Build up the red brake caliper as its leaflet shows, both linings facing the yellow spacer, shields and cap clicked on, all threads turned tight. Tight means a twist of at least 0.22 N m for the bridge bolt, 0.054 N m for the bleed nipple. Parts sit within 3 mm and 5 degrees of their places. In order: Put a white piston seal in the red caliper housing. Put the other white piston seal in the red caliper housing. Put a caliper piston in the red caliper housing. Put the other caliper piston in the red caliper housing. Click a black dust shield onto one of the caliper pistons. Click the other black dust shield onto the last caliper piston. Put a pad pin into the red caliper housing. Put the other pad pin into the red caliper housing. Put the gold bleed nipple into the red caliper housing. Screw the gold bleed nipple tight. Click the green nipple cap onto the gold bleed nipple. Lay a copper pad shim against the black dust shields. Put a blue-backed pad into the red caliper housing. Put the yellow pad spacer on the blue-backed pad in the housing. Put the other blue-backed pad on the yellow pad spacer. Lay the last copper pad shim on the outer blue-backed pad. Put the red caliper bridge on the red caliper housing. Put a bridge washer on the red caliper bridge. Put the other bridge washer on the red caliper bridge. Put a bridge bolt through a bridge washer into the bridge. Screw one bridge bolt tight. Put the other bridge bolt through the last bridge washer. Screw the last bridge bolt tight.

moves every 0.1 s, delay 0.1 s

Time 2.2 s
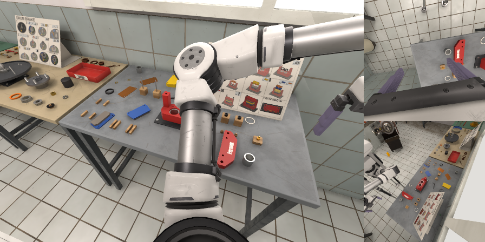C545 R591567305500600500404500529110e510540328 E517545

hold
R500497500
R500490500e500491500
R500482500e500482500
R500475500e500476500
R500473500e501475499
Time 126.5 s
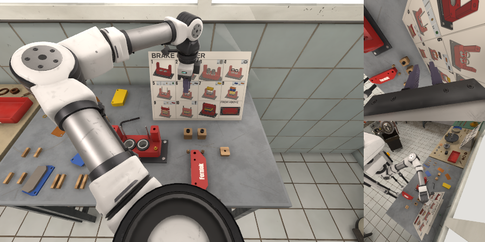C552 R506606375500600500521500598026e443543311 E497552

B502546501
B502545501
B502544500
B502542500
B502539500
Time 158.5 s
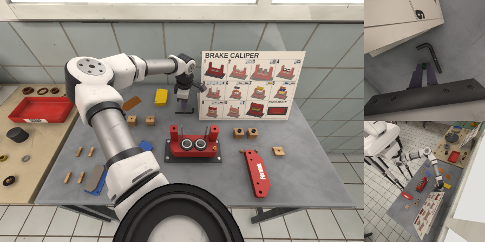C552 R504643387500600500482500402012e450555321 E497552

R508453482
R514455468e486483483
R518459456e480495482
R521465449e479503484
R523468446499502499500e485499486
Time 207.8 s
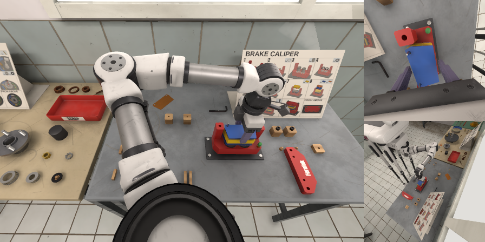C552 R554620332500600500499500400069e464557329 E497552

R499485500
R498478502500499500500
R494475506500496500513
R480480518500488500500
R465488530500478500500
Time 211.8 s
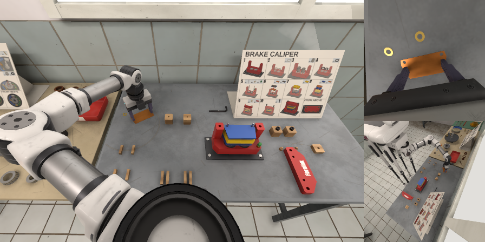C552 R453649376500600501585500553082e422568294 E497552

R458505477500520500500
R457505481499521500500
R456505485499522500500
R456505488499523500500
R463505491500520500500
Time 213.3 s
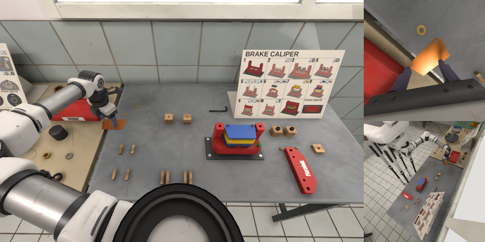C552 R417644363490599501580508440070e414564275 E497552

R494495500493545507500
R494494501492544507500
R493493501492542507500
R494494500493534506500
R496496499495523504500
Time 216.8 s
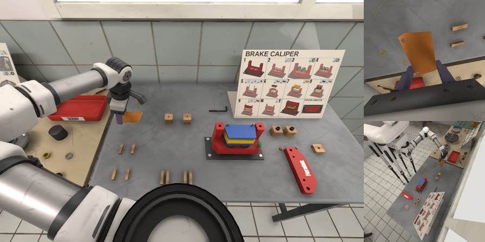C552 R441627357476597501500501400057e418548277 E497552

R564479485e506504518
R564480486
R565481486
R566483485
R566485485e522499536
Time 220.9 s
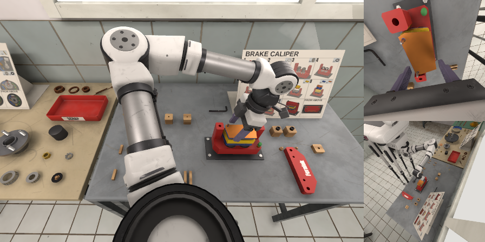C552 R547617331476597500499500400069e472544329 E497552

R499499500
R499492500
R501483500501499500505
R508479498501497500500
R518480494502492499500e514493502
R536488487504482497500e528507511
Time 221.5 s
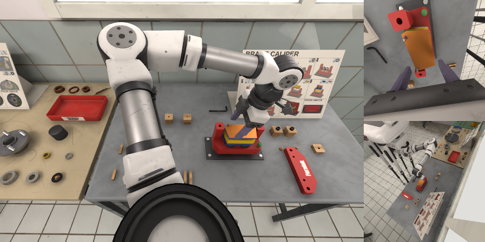C552 R547613331476597500500500400069e473541328 E497552

R551496481506472496500e541507513
R560504478507463495500e550501510
R562509478508458494500e551509510
R560516478507454493500e549515509
R558522479506453492500e547513505
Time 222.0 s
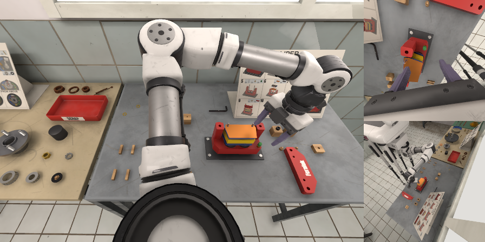C552 R569609323482598500543508410074e493543333 E497552

R557527480505453492500e546507500
R556532479504455492500
R554536480503459493500
R551538482502465494500
R540535486501476496500
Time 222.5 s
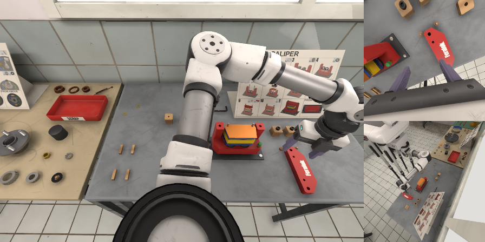C552 R601624311496600500597504475074e518549333 E497552

R527530491500487497500
R513519496
hold
hold
hold
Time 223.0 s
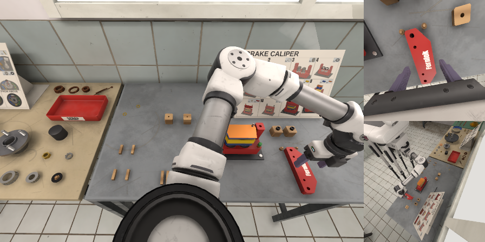C552 R613636307500600499600500498074e530556331 E497552

R500513501501500500500
R499526502
R499531501
R499525501
R500514500
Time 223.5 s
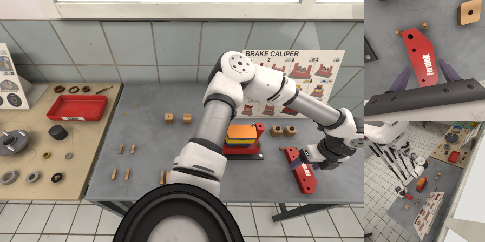C552 R613644308499600500600501498074e531559332 E497552

R500505500
hold
R500499500500500500471
hold
R500500500
hold
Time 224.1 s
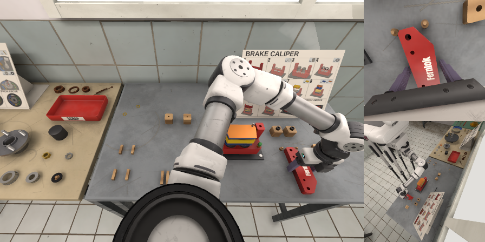C552 R613647307500600500600500498074e531561332 E497552

hold
hold
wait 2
R500494500
R500487500
R500474501
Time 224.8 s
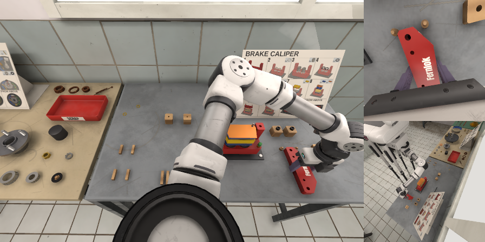C552 R613647307499600500600501498058e531561332 E497552

R496464502500503500500
R485454507500513500500
R472450513500524500500
R460451520500535500500
R452456523500542500500
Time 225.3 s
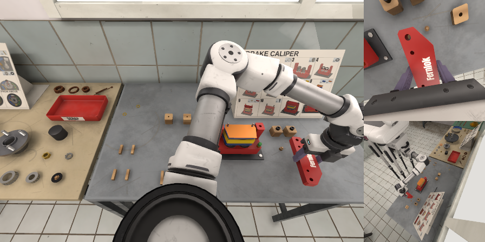C552 R607629310500600501598500482058e522552332 E497552

R448461525499547500500
R446466525500550500500
R443472526500551501500e438504499
R440477528500549501500
R439484530499544501500
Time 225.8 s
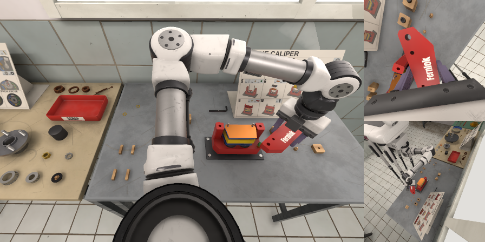C552 R582611322500600501554500416058e492547334 E497552

R440491529500538500500
R451501523500526500500
R465507516500514500500
R482506509500506501500
R493502503
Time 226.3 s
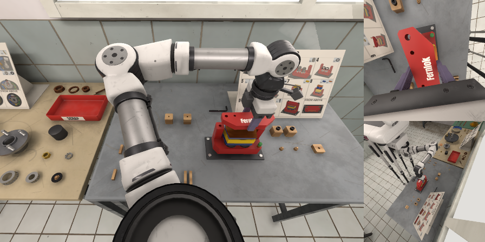C552 R556608335500600500501500400058e466553329 E497552

hold
hold
R500499499
R500501498
R500502496
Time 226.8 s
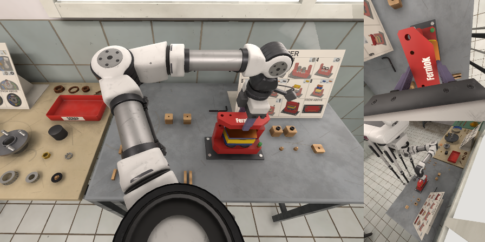C552 R554609336500600500499500400058e464554328 E497552

R499502496
R499502496
R499503496
R500504497
R500504499
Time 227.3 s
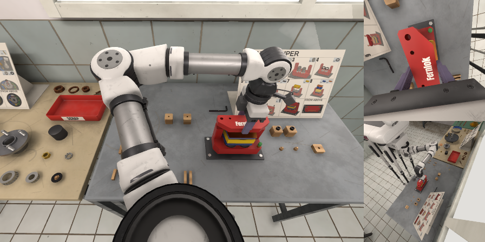C552 R553611333500600500499500400058e464554328 E497552

R500504500
R500504500
R500503499
R500500499500500499500
hold
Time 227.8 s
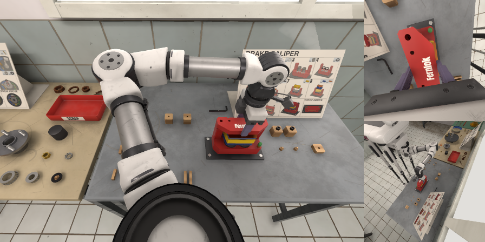C552 R554614333500600500499500400058e464556329 E497552

hold
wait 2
R500501500
R500505500500500500511
R500505500
hold
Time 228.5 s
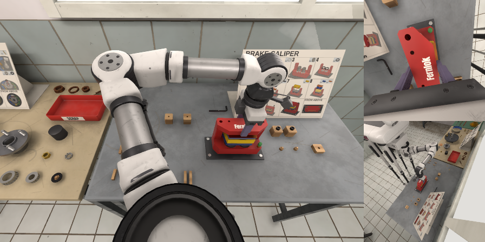C552 R554615333500600500499500400058e463556329 E497552

hold
hold
hold
R500499500
R500493500
R500485500
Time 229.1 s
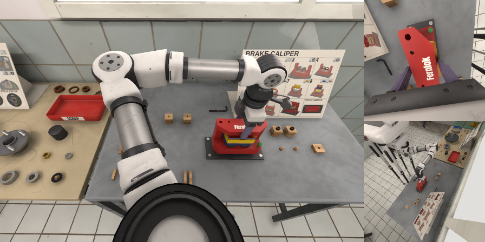C552 R554615333500600500499500400069e463557329 E497552

R500478500
R498475501500500500465
R487478505
R473485510
R456494516
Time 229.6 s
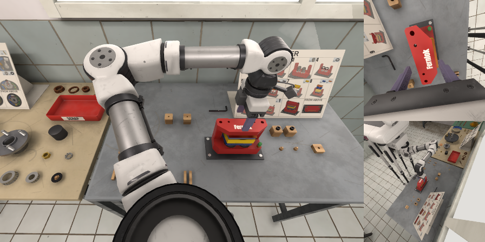C552 R550605335501600500499500400069e462552327 E497552

R444501520
R438505522
R436507523e456516468
R436509523e460517467
R437511523e465516467
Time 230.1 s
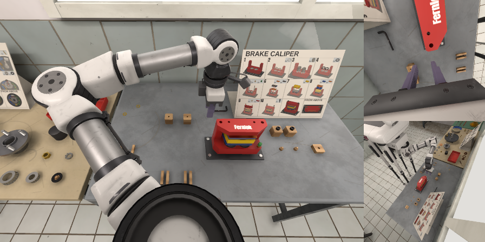C552 R525605344501600500499500400034e440557314 E497552

R437512523
R437513523
R438516523
R439518523
R439520522
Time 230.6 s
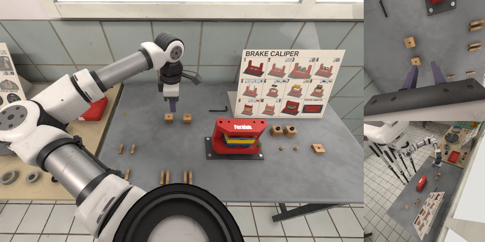C552 R493612356501600500499500400034e425564297 E497552

R439521522
R440523521501500501500
R441524521
R441525522
R441526522
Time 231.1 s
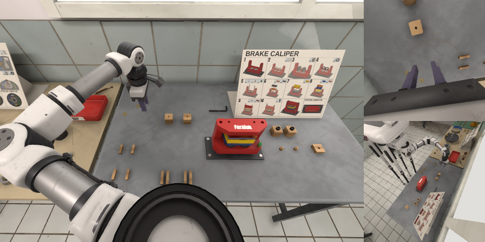C552 R459624368501600500499500400034e419571288 E497552

R442527522
R445528521
R456528516
R470525512
R485516507
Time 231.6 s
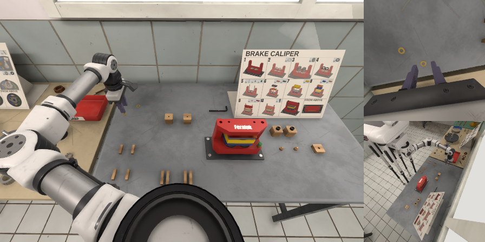C552 R432638377501600500499500400034e419577288 E497552

hold
R500500501500500501500
hold
R501501500
R501510500
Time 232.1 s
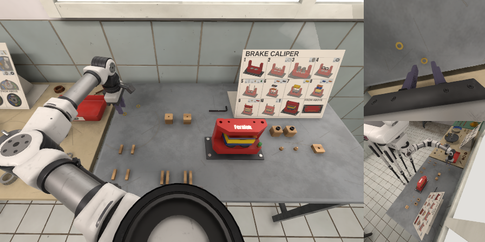C552 R430641378500600500499500400034e419579289 E497552

R502519500
R501522500e501514499
R501518500e501513498
R500510500
hold
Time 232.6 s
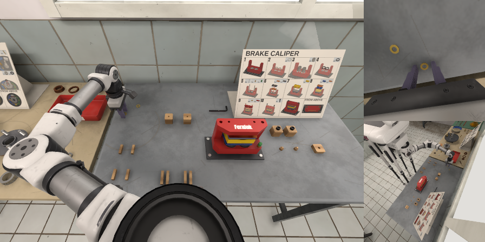C552 R430648378500600500499500400034e420584289 E497552

R500504500
R500504500500500500479
hold
hold
hold
hold
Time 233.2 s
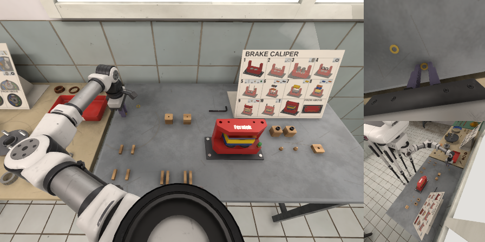C552 R430649379500600500499500400019e420584289 E497552

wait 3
R500498500
R502492499
R509483497
R519477493
R534472487
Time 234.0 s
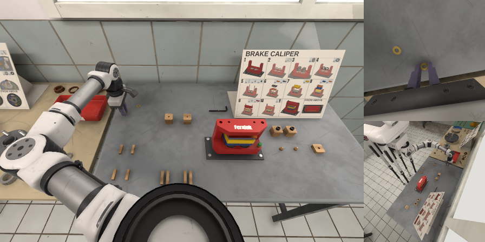C552 R433644377500600500499500400018e419582289 E497552

R546470482
R554469479
R556469478
R557469478
R557471478
